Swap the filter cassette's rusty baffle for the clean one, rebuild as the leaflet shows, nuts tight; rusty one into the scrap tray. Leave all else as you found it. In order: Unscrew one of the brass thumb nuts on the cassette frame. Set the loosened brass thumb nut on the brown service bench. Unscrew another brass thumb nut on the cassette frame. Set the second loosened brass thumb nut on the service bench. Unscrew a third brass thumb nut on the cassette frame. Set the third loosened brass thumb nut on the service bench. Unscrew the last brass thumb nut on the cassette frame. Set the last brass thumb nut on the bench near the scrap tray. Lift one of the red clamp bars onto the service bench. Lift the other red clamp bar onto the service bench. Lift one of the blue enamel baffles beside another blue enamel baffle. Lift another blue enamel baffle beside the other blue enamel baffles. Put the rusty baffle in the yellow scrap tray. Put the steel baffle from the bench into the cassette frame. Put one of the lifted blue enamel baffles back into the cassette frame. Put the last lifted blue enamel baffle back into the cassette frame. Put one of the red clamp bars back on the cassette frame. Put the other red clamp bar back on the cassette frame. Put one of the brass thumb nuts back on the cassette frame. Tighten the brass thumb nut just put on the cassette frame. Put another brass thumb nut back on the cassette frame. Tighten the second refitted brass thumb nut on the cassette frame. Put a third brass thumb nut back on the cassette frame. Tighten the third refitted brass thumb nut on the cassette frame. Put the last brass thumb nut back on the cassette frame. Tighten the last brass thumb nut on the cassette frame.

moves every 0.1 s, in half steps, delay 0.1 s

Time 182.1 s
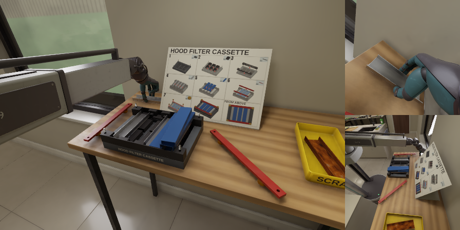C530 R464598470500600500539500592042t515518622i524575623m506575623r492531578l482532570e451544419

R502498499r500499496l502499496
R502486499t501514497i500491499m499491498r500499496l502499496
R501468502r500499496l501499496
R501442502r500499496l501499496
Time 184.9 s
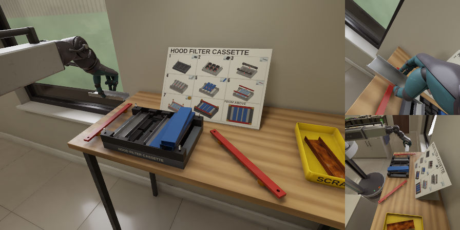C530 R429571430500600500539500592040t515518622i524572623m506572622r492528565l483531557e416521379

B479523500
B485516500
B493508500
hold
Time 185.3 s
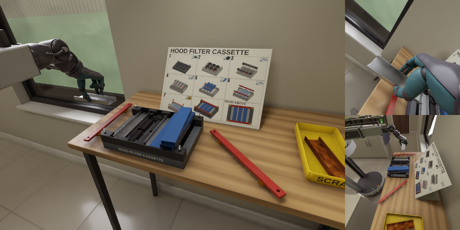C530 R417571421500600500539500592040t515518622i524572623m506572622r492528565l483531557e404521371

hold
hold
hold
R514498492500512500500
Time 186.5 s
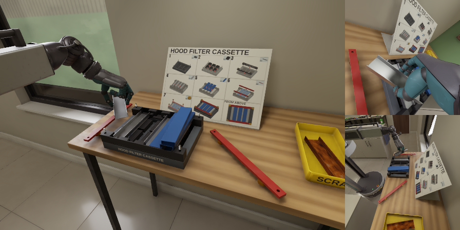C530 R451571402499600500598501521040t515518622i524572623m506572622r492528565l483531557e415520369

R594502450496576499500
R577512461496562499500t500515497i499492499m501493499r500501498
R556522471498546499500
R533528483498526501500
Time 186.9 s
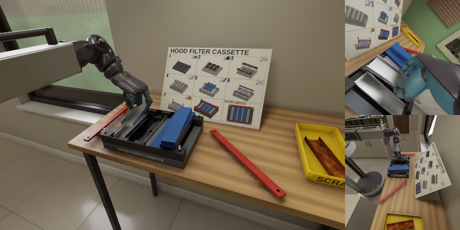C530 R469573392499600499595500468040t515518622i524572623m507573623r492529565l483531557e431521375

R513530494500510500500
R504520499
hold
R500498500498500501500
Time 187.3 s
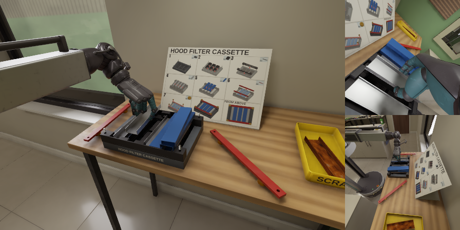C530 R472578390499600499592500461040t514518622i524572623m507573623r493529565l483531557e435526376

hold
hold
R502506499496502501500
R502514499492504502500t502515497m499492498r499500498
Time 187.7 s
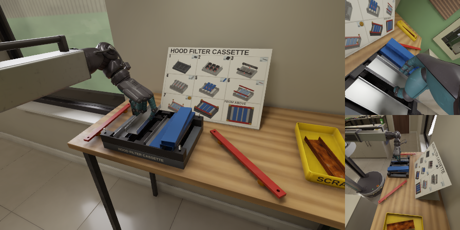C530 R472578390499600498592500461040t514518622i524572623m507573623r493529565l483531557e435526376

R504516499493504504500
R504514499493504504500
R502512499
R501512502498500501500
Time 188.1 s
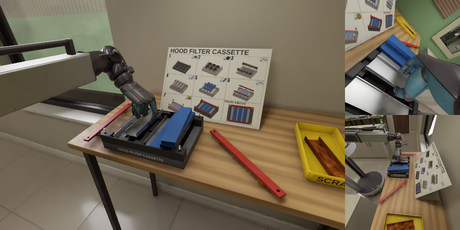C530 R473581389497600493591500458039t514518622i524572623m507573623r492529564l483531557e437529379

R501508502
R501504504
R503500505
R503500505
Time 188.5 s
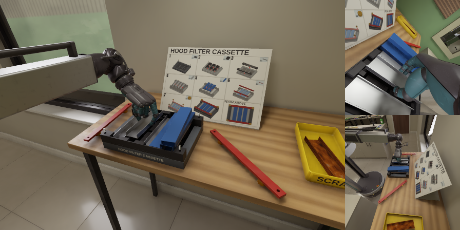C530 R473583390496600492591500458039t514518622i524572623m507572623r492529564l483531557e437531380

R501504502504500499500
R498508501508500498500
R498510499507500496500t503515497
R499510498
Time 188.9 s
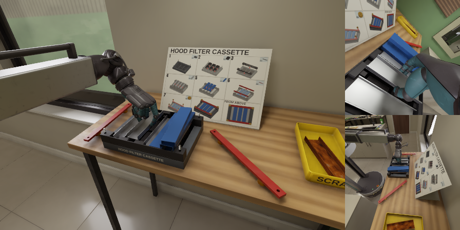C530 R473585390498600495591500458039t514518622i524572623m507573623r492529564l483531557e437532379

R499512498502500499500
R499514498
R499514498
R500512500
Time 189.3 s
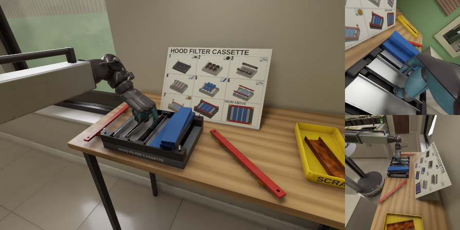C530 R473588390498600497591500458040t515518622i524572623m507572623r492529564l483531557e436534377

hold
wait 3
Rt502512498i499494499m500494498r500500499
R499500502t501504500i500498500m500498500l501500500
R497500503t500499500i500501500m500501500r499500500l499500500
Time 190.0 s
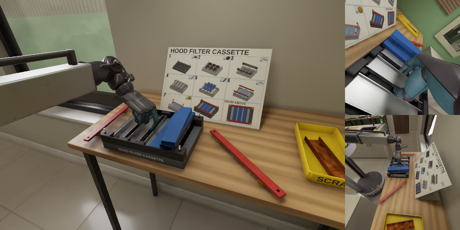C530 R473589390498600497591500458040t515518622i524572623m507572623r492529564l483531557e436536377

Rr499500500l499500500
Rt500499500i500501500m500501500r500500499l500500501
Rt500498500r501500500l501500500
Rt500496500i500502500m500502500
Rt500495500i500502500
Rt500494500m500502499
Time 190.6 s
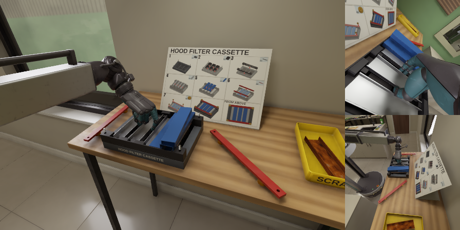C530 R473589390498600497591500458043t515518622i524576623m507576624r492529565l483531556e436536378

Rt500493500
R499498502
R499488502t500493501i500502500m499502500r499503513l499501514
R498476501t500498501
R498462501499498498500
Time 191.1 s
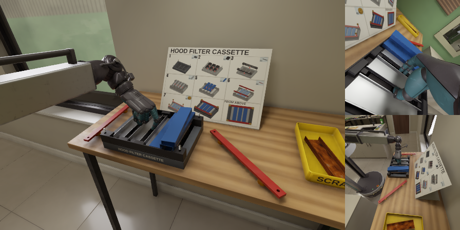C530 R473588390498600497591500458046t515516621i524576623m507577623r493529565l483531557e436535378

R502450499499496498500t500499500i500505500m500505500l500501502
R517442493501494498500l500501502
R534442487501494498500
R554458477501494496500
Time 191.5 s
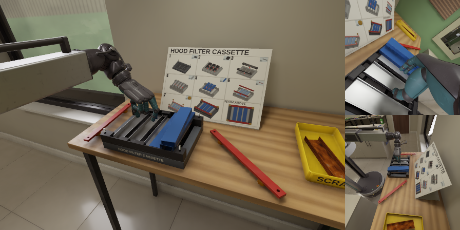C530 R474577389500600497592499461054t515513622i524581623m506581623r492532578l482532569e436526376

R573478470501492496500
R592488463501492496500
R597492460500492494500
R574496468499494496500
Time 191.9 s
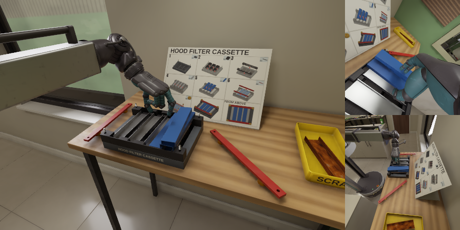C530 R489571383503600498594497466056t515512622i524583623m506583623r492532578l481532570e448521368

R547498481499496498500
R521498492
hold
R499500502499500498500
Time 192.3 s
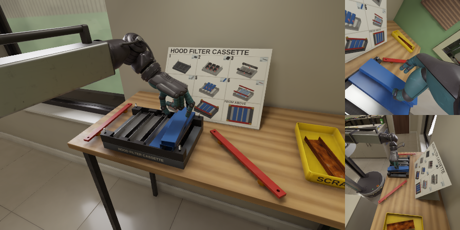C530 R501570378504600498595496469056t515512622i524583623m506583623r492532578l481532571e458520363

R499502502
hold
R499512502
R499524502
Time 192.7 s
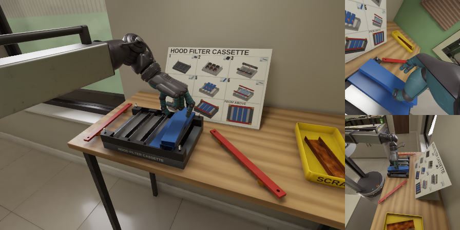C530 R501570378505600498595495469056t515512622i524583623m506583623r492532578l481532571e457521363

R499532502
R501534502t500502500m500498500
R501530502500498500500t500505500i500497500m500495500
R500520500t500509500i500493500m500492500
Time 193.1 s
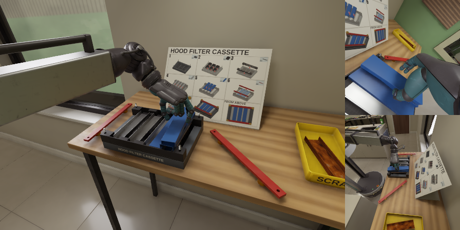C530 R501575378505600498595495469056t515512622i524583623m506583623r492532578l481532571e457526364

R500510500t500509500i500490500m500495500
Rm500495500
Rt500494500i499498500m500501500
Rt500500499i499496499m500497499r500499499l501500499
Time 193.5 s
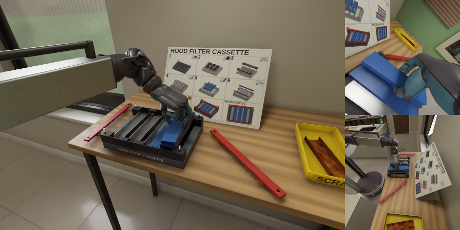C530 R501579378505600498595495470042t515519622i524575623m506576623r492532578l481532571e457529363

Rt501507498i499493499m500495499r500499496l501499497
Rt501513497i499491499m500492498l502499496
Rr500499496l502499496
Rt501514497i499489498m500492498r500499496l502500496
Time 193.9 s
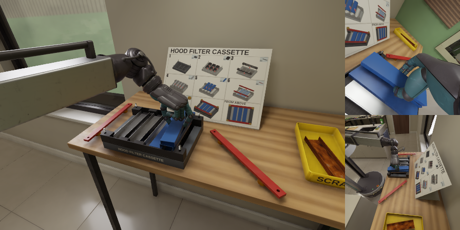C530 R501579378505600498595495470040t515518622i524573623m506573622r492531575l482531568e457529363

R499500502t501515497r500499496l501499496
Rr500499496l501499496
Ri499491499r500499496l501499496
R498500501r500499496l501500497
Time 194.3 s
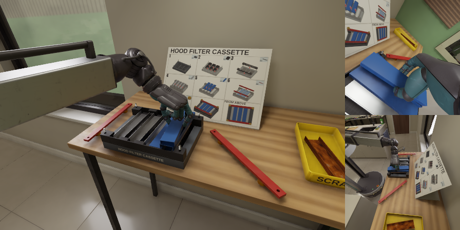C530 R501579378505600498595495470039t515518622i524572623m507572622r492530572l483530563e457529363

Rr500499496l501500497
Rr500499496
R500492500
R500478500r500500496l500501499
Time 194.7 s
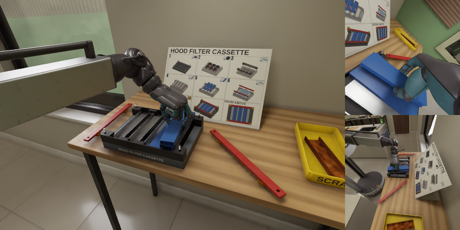C530 R501579378505600498595495470039t515518622i524572623m507572622r492529567l484530559e457529363

R491472505500502500500
R476474512
R454482521498506501500
R430492531498510501500
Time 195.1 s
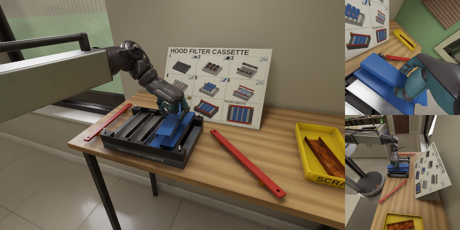C530 R497574380505600498595495468039t515518622i524572623m507572622r492529565l483531557e455525364

R422500535498510501500
R430504531496508501500
R450512524497506503500
R473524514499504502500
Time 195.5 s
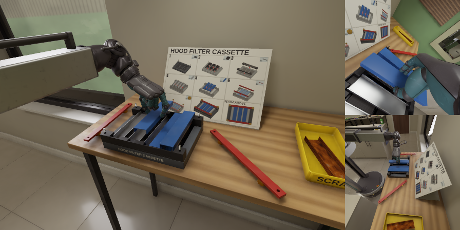C530 R481574386504600495592494462039t515518622i524572623m507572622r492529565l483531557e442524373

R489524505
hold
R500500500
hold
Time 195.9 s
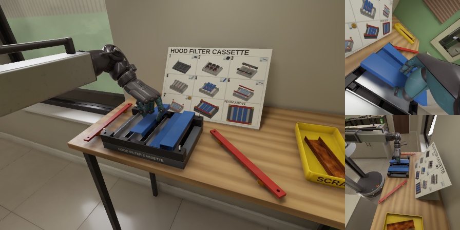C530 R479578388504600495592495461039t515518622i524572623m507572622r492529565l483531557e439528375

hold
R502506499
R503512497
R503514495500502500500
R503514495
